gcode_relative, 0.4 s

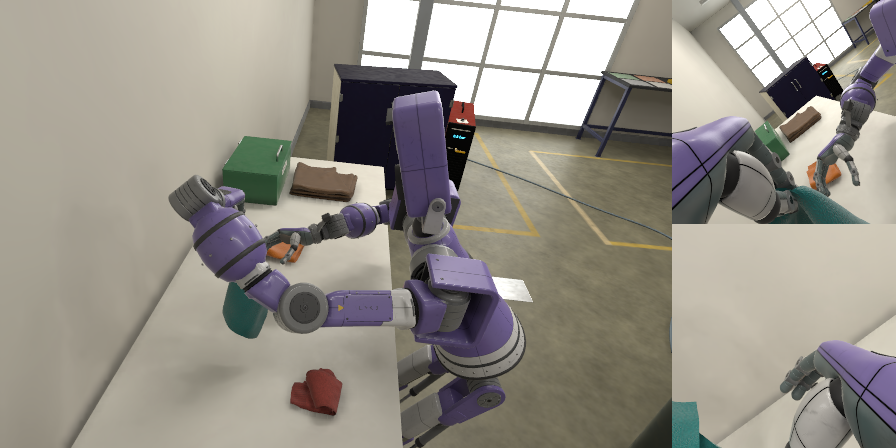R 493 -142 202, 47 81 -34, 87 -50 0, 70, tips 15 4 124, 21 89 126, 4 90 125, -12 89 122. L 548 37 421, -3 -30 -95, 16 94 -30, 0, tips 16 -41 125, 22 -50 126, 5 -49 126, -13 -46 122. Base. Camera 318 872 991, -1 -84 -54, -99 -5 9

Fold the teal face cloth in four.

T1 G91 G1 X0.0 Y0.0 Z0.0 A0.0 B0.0 C0.0 S70.3
T2 G91 G1 X-3.2 Y7.0 Z-10.4 A-3.3 B3.2 C1.8 S0.0
